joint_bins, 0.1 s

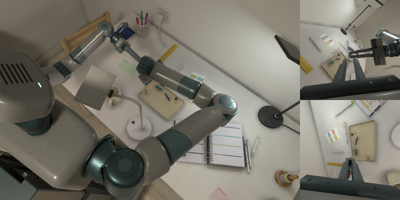R joints 73 27 -88 121 -131 95 -154, 576 -67 185, 42 -1 -91, -83 41 -39, 12. L joints 32 22 -21 93 -85 84 -1, 591 39 221, -8 -92 -38, -54 -28 80, 26. Torso joints 752. Base. Camera 61 -329 1120, 37 22 -90, 53 -85 1

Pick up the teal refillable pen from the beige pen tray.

133 122 125 124 132 127 132 0 128 128 128 128 128 128 128 52 128 128 128 128
